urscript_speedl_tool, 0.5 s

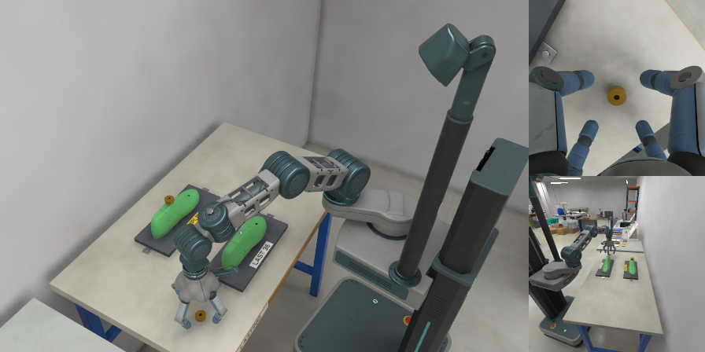R -147 1102 725, 0 100 0, -54 0 -84, 85, tips 0 -52 158, 52 0 157, 0 53 158, -52 0 158. Base. Camera 1149, 1 66 75, 100 -2 0

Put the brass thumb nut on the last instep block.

speedl(in_tool([0.001, 0.000, 0.054, 0.00, 0.00, -0.02]), a=5)
rq_move(190)
set_thumb([0.000, 0.041, 0.000])
set_index([-0.040, 0.000, 0.000])
set_middle([0.000, -0.041, 0.000])
set_ring([0.041, 0.000, 0.000])
set_base([0.000, 0.000, 0.000])
